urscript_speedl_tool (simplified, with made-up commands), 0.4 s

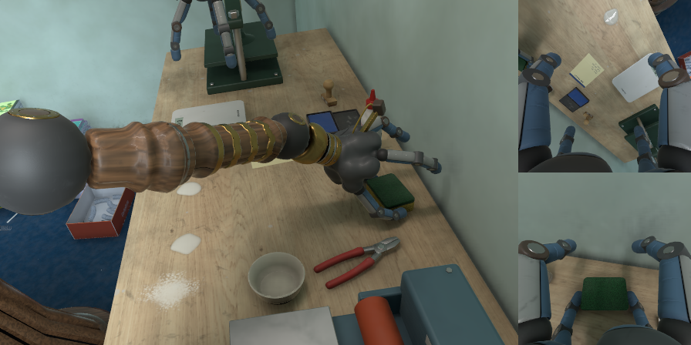R 220 573 684, 79 57 21, -20 58 -79, 139, tips 0 -80 179, 78 0 179, 0 78 179, -78 0 179. L -125 355 942, 3 100 -2, -98 2 -21, 195, tips 0 110 179, 110 0 179, 0 -110 179, -110 0 179. Camera 1480, -8 61 79, 99 12 0

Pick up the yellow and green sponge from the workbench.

right: speedl(in_tool([-0.007, 0.005, 0.000, 0.00, 0.00, 0.00]), a=5)
right: rq_move(88)
right: set_thumb([0.000, 0.008, 0.000])
right: set_index([-0.011, 0.000, 0.000])
right: set_middle([-0.001, -0.006, 0.000])
right: set_ring([0.006, 0.001, 0.000])
left: speedl(in_tool([0.000, 0.000, 0.000, 0.00, 0.00, 0.00]), a=5)
left: rq_move(0)
left: set_thumb([0.000, 0.000, 0.000])
left: set_index([0.000, 0.000, 0.000])
left: set_middle([0.000, 0.000, 0.000])
left: set_ring([0.000, 0.000, 0.000])
